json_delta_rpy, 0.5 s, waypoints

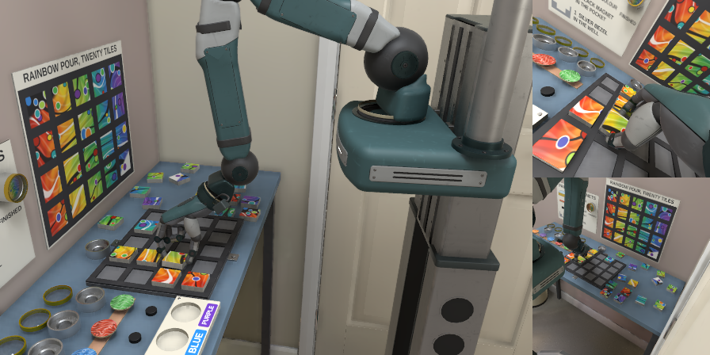R 476 85 31, 8 21 -97, 99 -12 5, 26, tips 15 19 124, 15 74 125, 7 45 62. Base. Camera 227 899 593, 7 -91 -41, -100 -9 2

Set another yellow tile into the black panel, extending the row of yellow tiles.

{"arm": {"position": {"x": -2.2, "y": -3.0, "z": -3.8}, "rotation": {"roll": -0.5, "pitch": 2.3, "yaw": -0.1}, "grip": 0.11, "thumb": {"thumb_x": 0.4, "thumb_y": 10.7, "thumb_z": -2.2}, "index": {"index_x": 1.2, "index_y": -10.6, "index_z": -1.8}, "middle": {"middle_x": 0.0, "middle_y": -0.5, "middle_z": 0.7}}, "base": {"forward": 0.2, "left": 0.0, "turn_left": 0.0}}
